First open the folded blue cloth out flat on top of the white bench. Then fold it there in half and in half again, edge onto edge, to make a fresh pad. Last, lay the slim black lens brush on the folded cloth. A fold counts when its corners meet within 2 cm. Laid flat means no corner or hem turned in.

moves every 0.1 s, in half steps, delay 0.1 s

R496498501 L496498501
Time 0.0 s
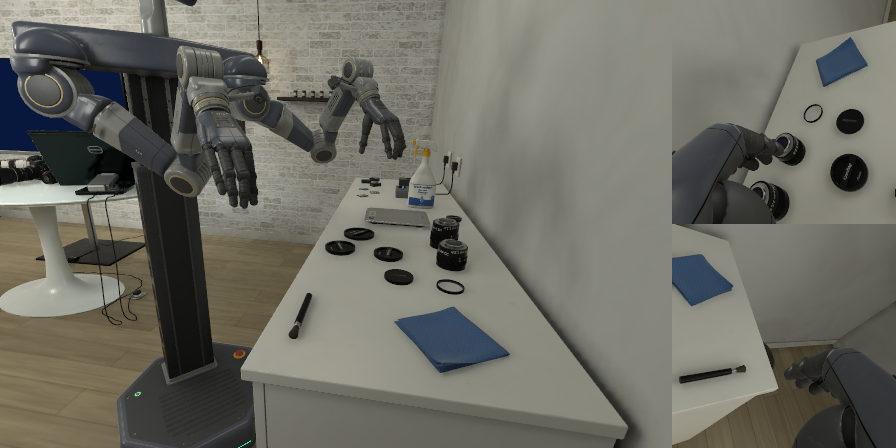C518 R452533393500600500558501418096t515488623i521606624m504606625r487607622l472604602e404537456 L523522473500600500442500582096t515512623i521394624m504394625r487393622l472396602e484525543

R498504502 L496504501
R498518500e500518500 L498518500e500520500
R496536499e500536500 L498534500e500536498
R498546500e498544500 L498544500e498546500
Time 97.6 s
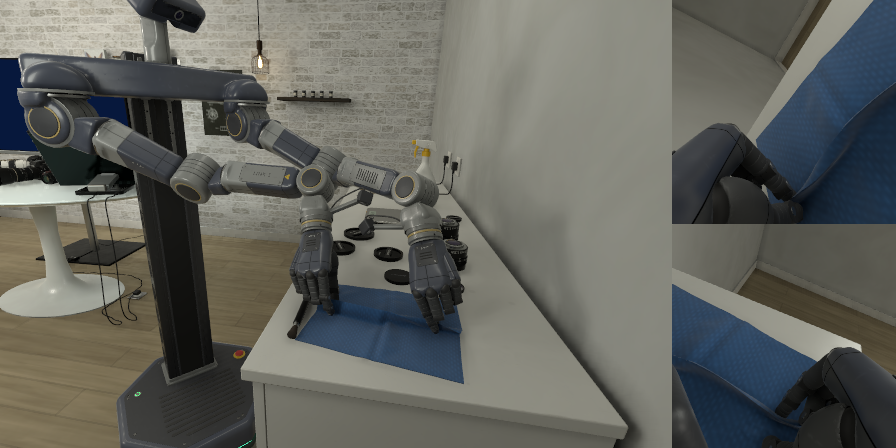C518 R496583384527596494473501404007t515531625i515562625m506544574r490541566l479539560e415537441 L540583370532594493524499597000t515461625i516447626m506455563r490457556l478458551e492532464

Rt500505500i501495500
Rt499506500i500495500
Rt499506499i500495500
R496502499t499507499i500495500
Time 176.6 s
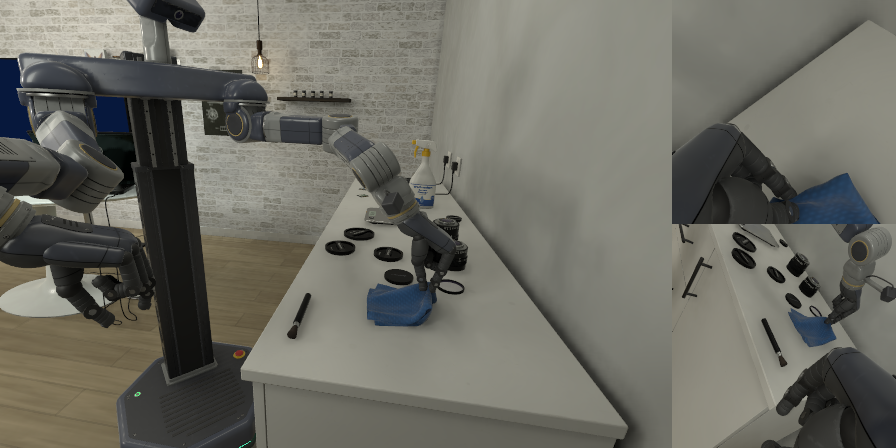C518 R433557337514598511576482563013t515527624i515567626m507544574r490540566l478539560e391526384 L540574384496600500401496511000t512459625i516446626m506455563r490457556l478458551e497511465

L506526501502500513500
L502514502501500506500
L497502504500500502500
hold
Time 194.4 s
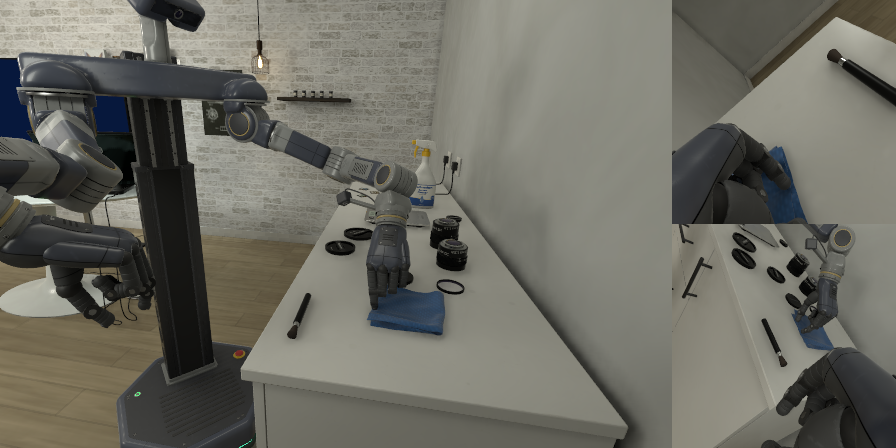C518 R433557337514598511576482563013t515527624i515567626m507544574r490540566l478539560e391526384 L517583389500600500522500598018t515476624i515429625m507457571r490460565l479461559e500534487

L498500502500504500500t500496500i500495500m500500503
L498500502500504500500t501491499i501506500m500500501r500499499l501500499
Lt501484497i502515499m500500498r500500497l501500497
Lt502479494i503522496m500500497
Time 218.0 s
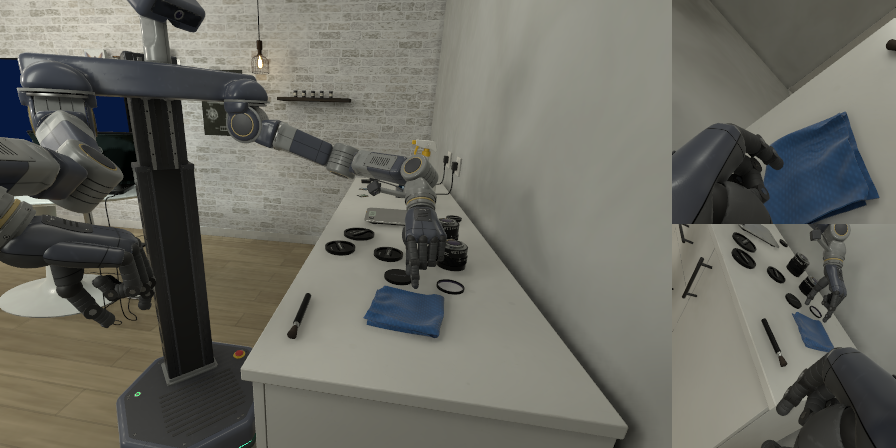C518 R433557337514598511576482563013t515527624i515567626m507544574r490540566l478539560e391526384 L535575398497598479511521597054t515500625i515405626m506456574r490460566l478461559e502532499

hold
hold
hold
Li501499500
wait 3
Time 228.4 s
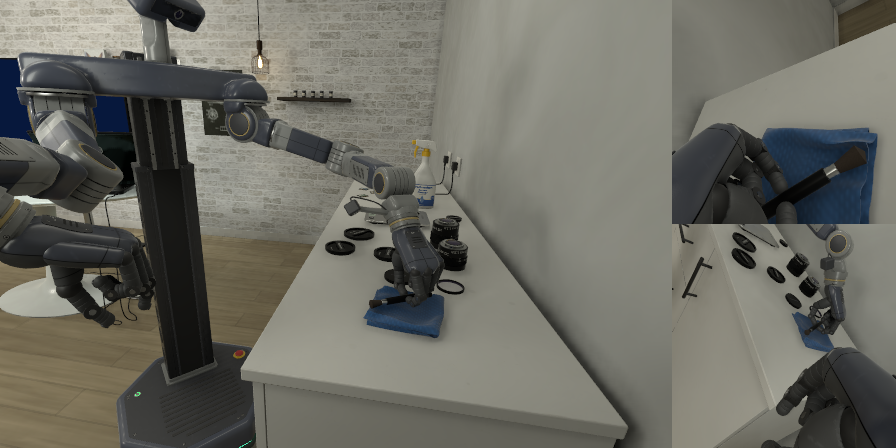C518 R433557337514598511576482563013t515527624i515567626m507544574r490540566l478539560e391526384 L532583386501600499467502594001t518466606i519443608m506456565r490458557l478458552e502529487

L500510502
hold
hold
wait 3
L496496501
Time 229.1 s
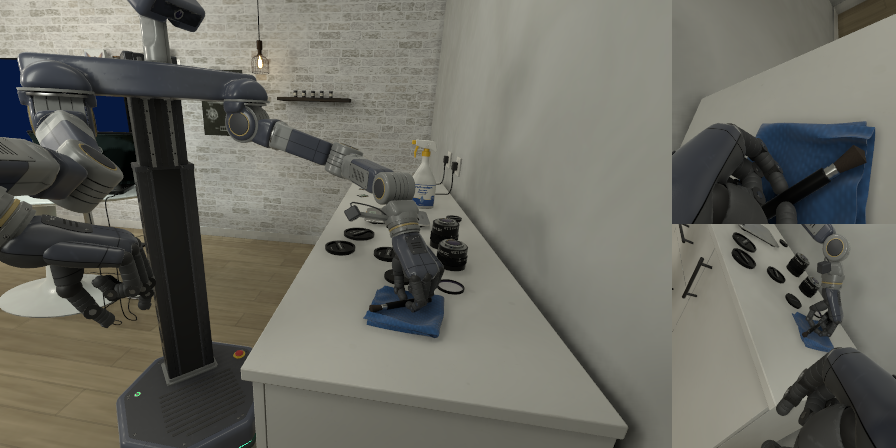C518 R433557337514598511576482563013t515527624i515567626m507544574r490540566l478539560e391526384 L532586386501600499467502594001t518466606i519443608m506456565r490458557l478458552e501530487

hold
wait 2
Lt500499500i500503499
Lt499500500i500501500
Lt500502500i500498500
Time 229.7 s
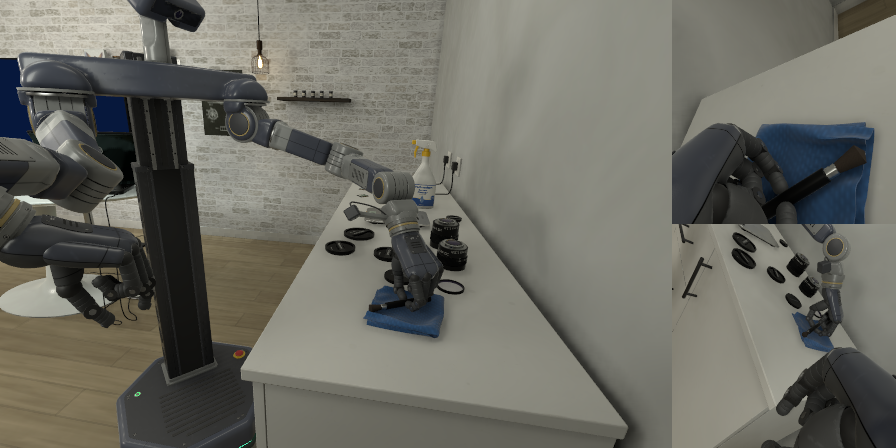C518 R433557337514598511576482563013t515527624i515567626m507544574r490540566l478539560e391526384 L532585386501600499467502594001t518466606i519443608m506456565r490458557l478458552e501530487

Lt500503500i500497500
Lt501504499i500496499
Lt500507500i499492499m500501502r500500502l500501501
Lt500504500m500501505l501502503
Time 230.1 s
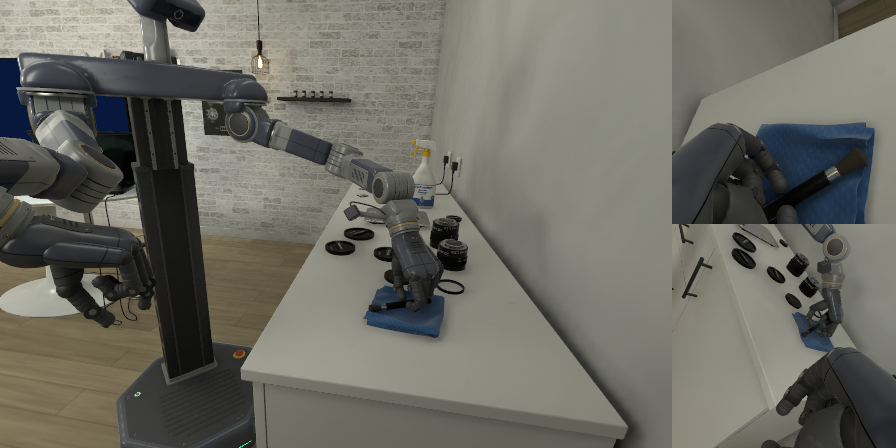C518 R433557337514598511576482563013t515527624i515567626m507544574r490540566l478539560e391526384 L532585386501600499467502594006t517469606i519441608m506456565r490458557l478458552e501530487

Li499495500m500500506r500501506l500501503
Lm500500506l501501505
Lm500500505
Lr500500502l501501504
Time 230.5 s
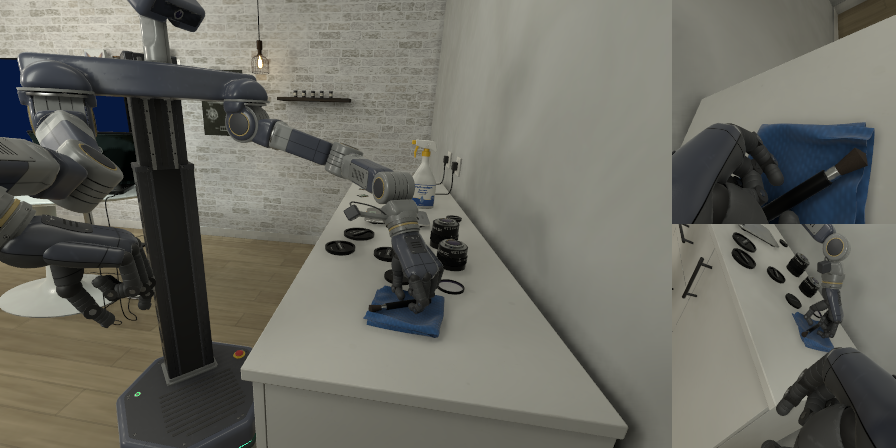C518 R433557337514598511576482563013t515527624i515567626m507544574r490540566l478539560e391526384 L532585386501600499467502594013t517473606i518434608m506456571r490459562l478460555e501530487

Lr500500502l500500502
hold
Lr500500502l500500501
hold
L498486502
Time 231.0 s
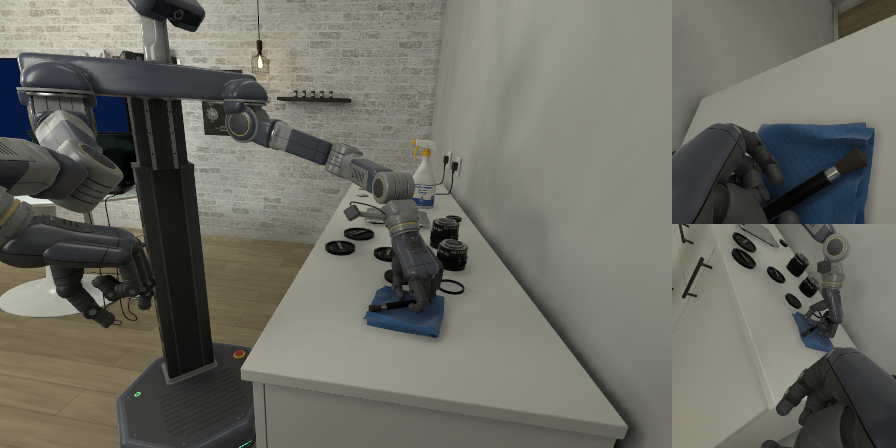C518 R433557337514598511576482563013t515527624i515567626m507544574r490540566l478539560e391526384 L532585386501600499467502594013t518473606i517434608m506457574r490459566l479461559e501530487

L498464502
L495446505e509472504
L489440514e512468512
L478438529e511472530
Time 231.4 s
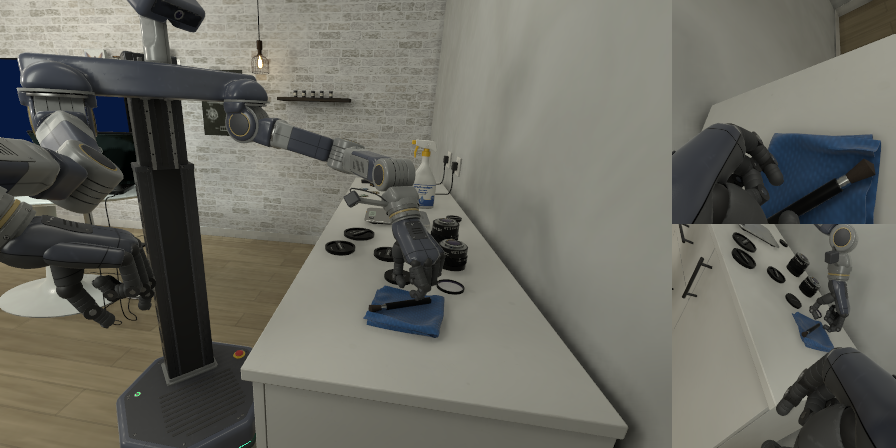C518 R433557337514598511576482563013t515527624i515567626m507544574r490540566l478539560e391526384 L531577387501600498467502594013t518473606i517434608m506457574r490459566l479461560e503527488

L466440551e511478551
L455446565e508482565
L452450570e504486566
L452452570e500484565
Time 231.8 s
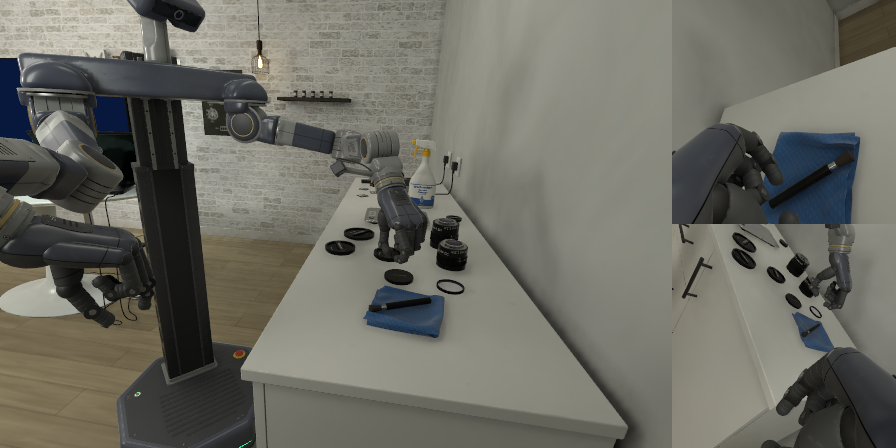C518 R433557337514598511576482563013t515527624i515567626m507544574r490540566l478539560e391526384 L523565398501600498467502594013t518473606i517434608m506457574r490459566l479461560e505521500

L453454568e497484560
L456460559e495488550
L467470545e496490534
L481482527e498488522
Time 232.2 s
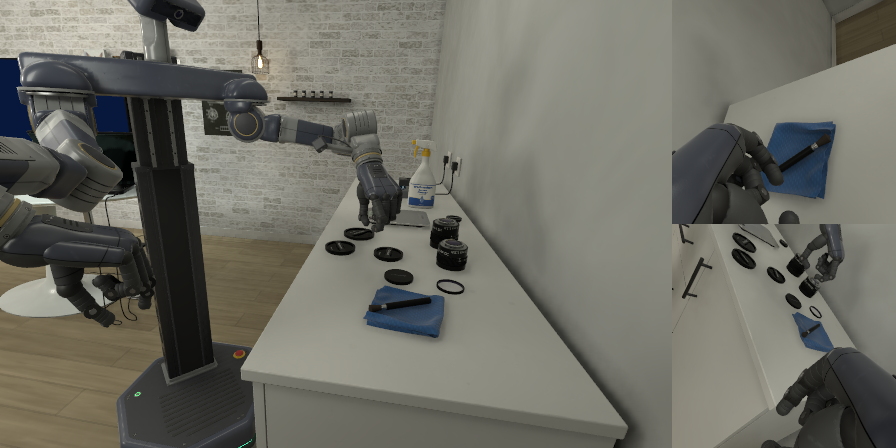C518 R433557337514598511576482563013t515527624i515567626m507544574r490540566l478539560e391526384 L514555412501600498466502594013t518473606i517434608m506457574r490459566l479461560e504518514

L492492511e500496502
Le501500496
hold
hold
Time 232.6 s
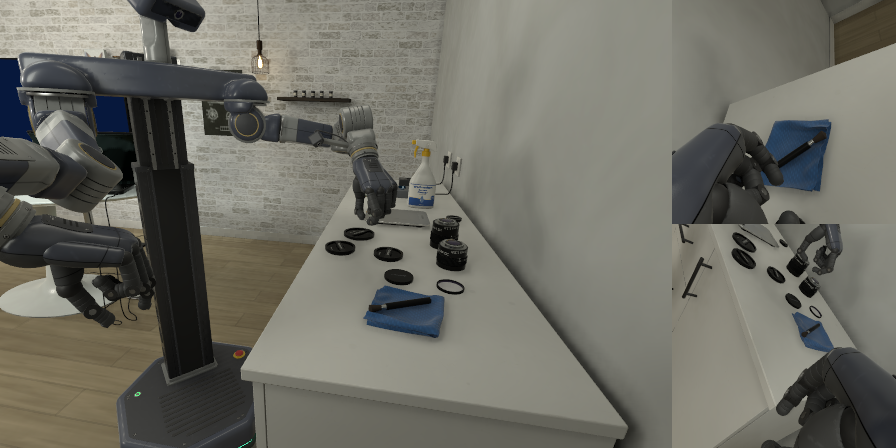C518 R433557337514598511576482563013t515527624i515567626m507544574r490540566l478539560e391526384 L513554414501600498467502594013t518473606i517434608m506457574r490459566l479461560e504517517

hold
hold
hold
hold
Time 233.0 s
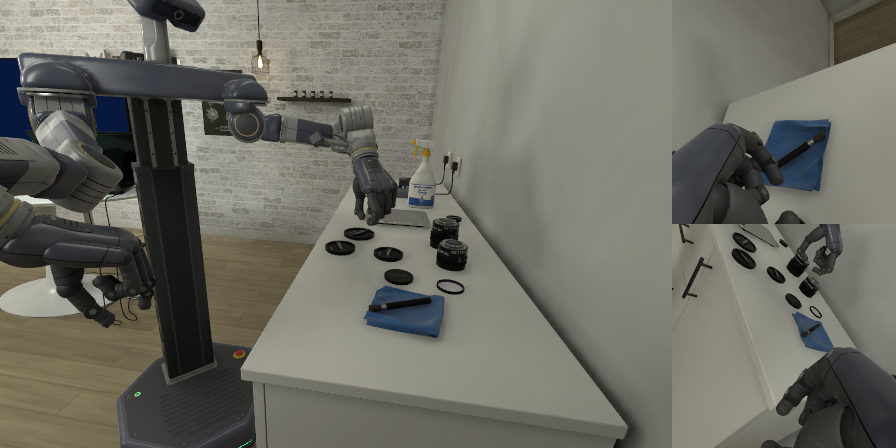C518 R433557337514598511576482563013t515527624i515567626m507544574r490540566l478539560e391526384 L513554414501600498467502594013t518473606i517434608m506457574r490459566l479461560e504517517

hold
hold
hold
hold
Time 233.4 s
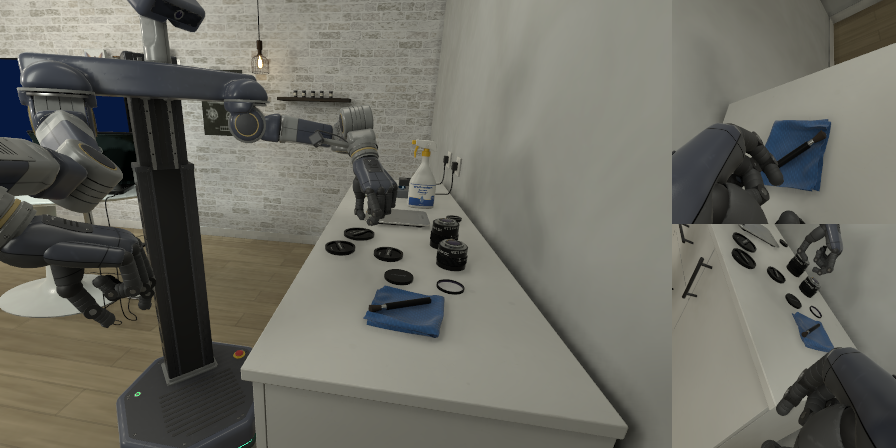C518 R433557337514598511576482563013t515527624i515567626m507544574r490540566l478539560e391526384 L513554414501600499467502594013t518473606i517434608m506457574r490459566l479461560e504517517

done
